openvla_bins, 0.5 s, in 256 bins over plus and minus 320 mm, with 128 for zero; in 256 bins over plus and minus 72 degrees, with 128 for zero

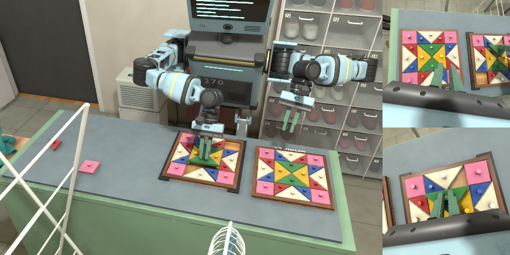R 47 101 1180, -13 98 13, -97 -15 18, 10. L 338 3 1139, -27 96 10, -89 -29 36, 15. Base. Camera 858, 1 -80 -60

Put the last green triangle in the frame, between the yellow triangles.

128 135 134 128 128 128 18 128 128 128 128 128 128 36 128 128 128
